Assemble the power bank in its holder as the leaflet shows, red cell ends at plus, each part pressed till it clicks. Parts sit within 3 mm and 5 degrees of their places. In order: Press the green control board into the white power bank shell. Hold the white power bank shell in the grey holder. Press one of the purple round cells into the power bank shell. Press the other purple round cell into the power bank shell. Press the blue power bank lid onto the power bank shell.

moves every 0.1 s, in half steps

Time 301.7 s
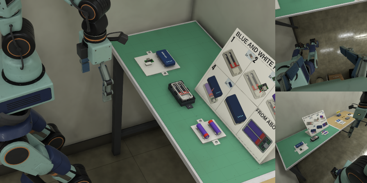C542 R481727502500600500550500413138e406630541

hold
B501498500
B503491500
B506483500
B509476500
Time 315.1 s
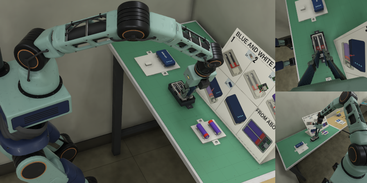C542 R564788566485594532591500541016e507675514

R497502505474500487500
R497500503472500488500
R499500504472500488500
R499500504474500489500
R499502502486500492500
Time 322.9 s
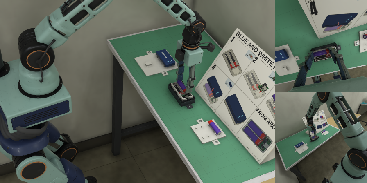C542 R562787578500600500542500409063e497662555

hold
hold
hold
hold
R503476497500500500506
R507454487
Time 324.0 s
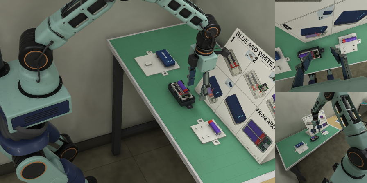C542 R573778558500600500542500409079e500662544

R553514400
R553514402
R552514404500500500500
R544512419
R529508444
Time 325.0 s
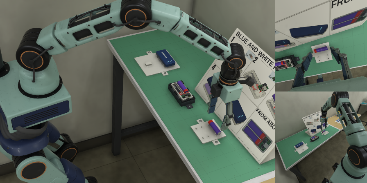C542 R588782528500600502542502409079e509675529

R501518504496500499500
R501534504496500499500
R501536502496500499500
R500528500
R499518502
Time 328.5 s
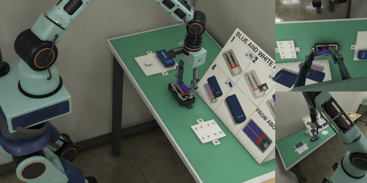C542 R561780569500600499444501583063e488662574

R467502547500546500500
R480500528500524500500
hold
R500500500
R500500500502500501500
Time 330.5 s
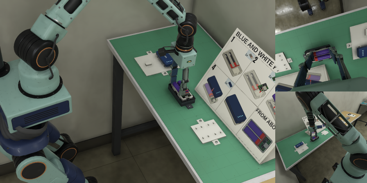C542 R555786575499600500458500591063e485664580

R500492500
hold
hold
R500504500
R500506500500502500510
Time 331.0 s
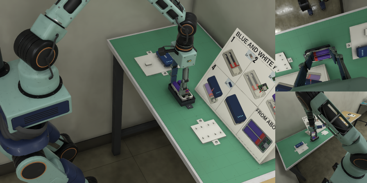C542 R555786575500600500458500591063e485664580

R500506500
hold
hold
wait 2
R499474504500490500540
R498450514500476500540
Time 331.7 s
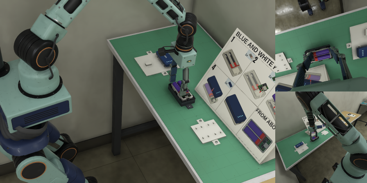C542 R555785576499600500456500590073e485664580

R495452536502448499540
R490474555502420501533
R490488561500406500500
R492498556500404500500
R491504549501404498500
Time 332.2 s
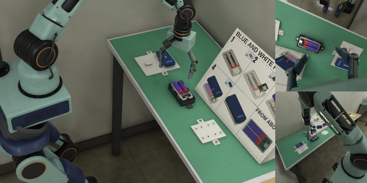C542 R553778589500600500408500539115e481659578

R494508546501404498500
R492508545500406500500
R492508545502404501500
R493506544502404501500
R493506544500404500500
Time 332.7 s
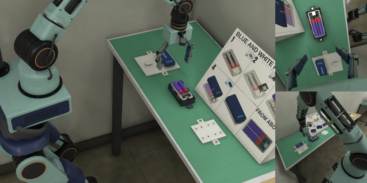C542 R551780601500600500413500451115e484660576

R493508544501406498500
R492508545502404501500
R492508547500404500500
R493510552500404500500
R489510557500404500500
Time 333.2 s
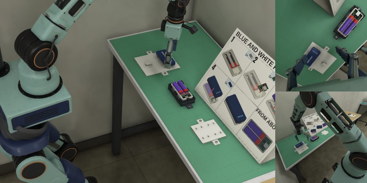C542 R549782614500600500485500401115e487663576

R491510560500408500500
R490510561502428499500
R490510555502454499500
R494506531500478500500
hold
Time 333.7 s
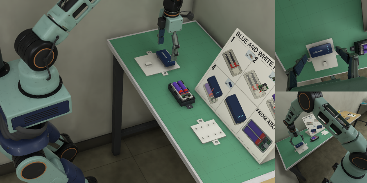C542 R547785628501600500541500409115e490669580

hold
R500498500
hold
hold
R500516500
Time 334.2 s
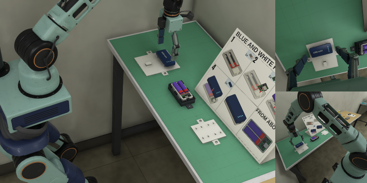C542 R547785628501600500541499409115e490669580

R499530502502500501500
R499532502
R500526500
R500518500
R500512500
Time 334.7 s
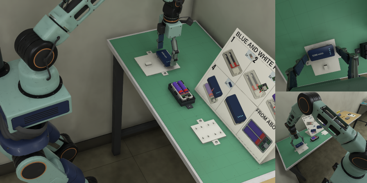C542 R547792629500600501541500409115e492672581

hold
hold
R500500500500500500471
hold
hold
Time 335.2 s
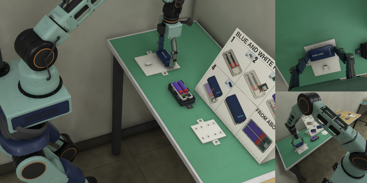C542 R547792628500600500541500409099e492672581

hold
hold
hold
hold
hold
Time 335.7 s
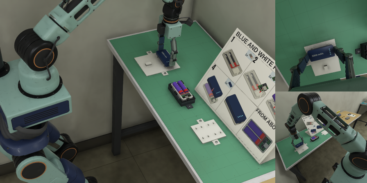C542 R547792629500600500541500409099e492672581

R501472496
R503444488
R512432456
R521442419
R531466390
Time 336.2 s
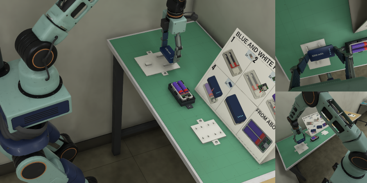C542 R550779616501600501541500409099e489663574

R534490381
R534504381
R533506383498500499500
R526504401
R519504427
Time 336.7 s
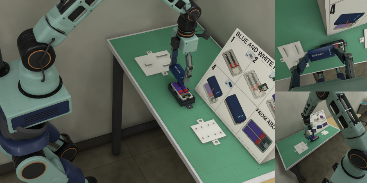C542 R558779586501600501541500409099e492658558

R510500461
R503500488
hold
hold
R506506479
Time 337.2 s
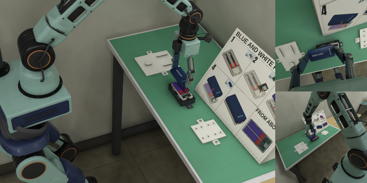C542 R559780583501600500541500409099e493658556

R508514461
R509522457
R507526465
R505526483
R502522494
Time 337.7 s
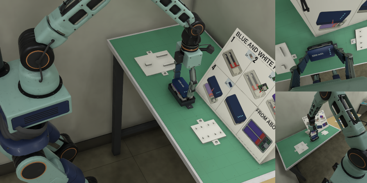C542 R561786574500600500541500409099e496660552

R500518500
R498518499
R500518500
R500522500
R500524500500500500500
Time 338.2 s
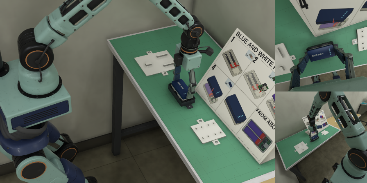C542 R561788574501600500541500409099e497661553

R500520500
R500508500
R500496500
R500492500
hold
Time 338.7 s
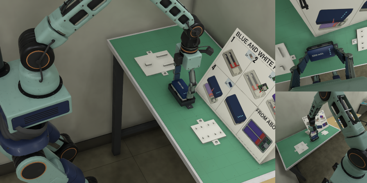C542 R561787574501600500541500409099e496660553

hold
hold
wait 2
R500502500
R500506500500500500510
hold
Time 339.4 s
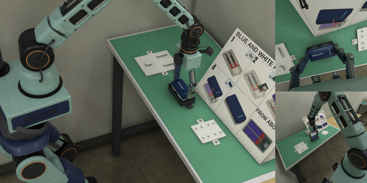C542 R561788574501600500541500409106e497660553

R500502500
hold
hold
hold
R500476500500500500521
R500446500
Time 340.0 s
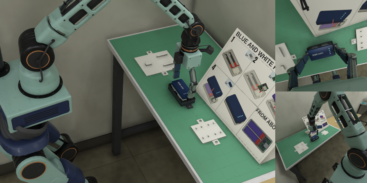C542 R561784574501600500541500409113e496660553

R500416500e470462482
R500404500
R501412498
R500438500
R500468500
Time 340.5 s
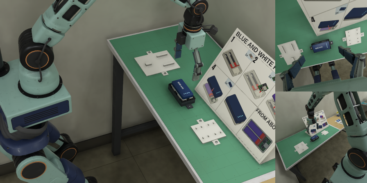C542 R561763574502600500541500409130e488651549

R500490500
hold
hold
hold
hold
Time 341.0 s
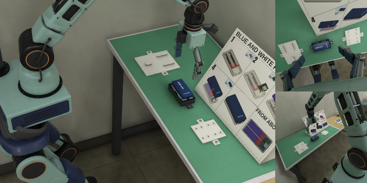C542 R561763574501600500541500409130e487650549

hold
hold
hold
hold
hold
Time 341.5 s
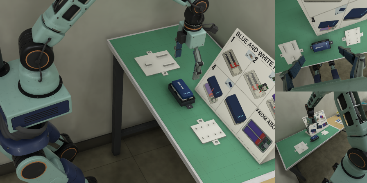C542 R561763574501600500541500409130e487650549

done
